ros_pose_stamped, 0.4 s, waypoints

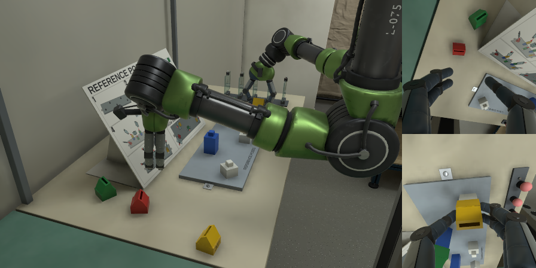R 406 -379 62, -4 20 -98, -99 -12 1, 35, tips 0 -26 145, 12 26 146, -12 26 146. L 467 201 151, 15 -14 -98, 45 -87 20, 58, tips 0 38 145, 12 -37 146, -12 -37 147. Base. Camera 81 751 550, 39 -79 -47, -90 -44 0
right_pose: {position: {x: 0.4056, y: -0.3785, z: 0.0624}, orientation: {x: -0.744, y: 0.660, z: 0.083, w: 0.064}}
right_gripper: {position: 0.0346}
right_thumb: {thumb_x: 0.0000, thumb_y: -0.0260, thumb_z: 0.1449}
right_index: {index_x: 0.0115, index_y: 0.0257, index_z: 0.1464}
right_middle: {middle_x: -0.0115, middle_y: 0.0257, middle_z: 0.1464}
left_pose: {position: {x: 0.4669, y: 0.2009, z: 0.1514}, orientation: {x: 0.965, y: 0.241, z: 0.057, w: 0.088}}
left_gripper: {position: 0.0576}
left_thumb: {thumb_x: 0.0000, thumb_y: 0.0379, thumb_z: 0.1452}
left_index: {index_x: 0.0115, index_y: -0.0367, index_z: 0.1463}
left_middle: {middle_x: -0.0115, middle_y: -0.0368, middle_z: 0.1466}
base: {forward: 0.0000, left: 0.0000, turn_left: 0.000}

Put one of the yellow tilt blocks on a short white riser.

right_pose: {position: {x: 0.4052, y: -0.3783, z: 0.0608}, orientation: {x: -0.744, y: 0.660, z: 0.082, w: 0.065}}
right_gripper: {position: 0.0404}
right_thumb: {thumb_x: 0.0000, thumb_y: -0.0298, thumb_z: 0.1450}
right_index: {index_x: 0.0115, index_y: 0.0292, index_z: 0.1463}
right_middle: {middle_x: -0.0115, middle_y: 0.0291, middle_z: 0.1463}
left_pose: {position: {x: 0.4669, y: 0.2010, z: 0.1514}, orientation: {x: 0.965, y: 0.241, z: 0.057, w: 0.088}}
left_gripper: {position: 0.0585}
left_thumb: {thumb_x: 0.0000, thumb_y: 0.0382, thumb_z: 0.1452}
left_index: {index_x: 0.0115, index_y: -0.0370, index_z: 0.1463}
left_middle: {middle_x: -0.0115, middle_y: -0.0375, middle_z: 0.1459}
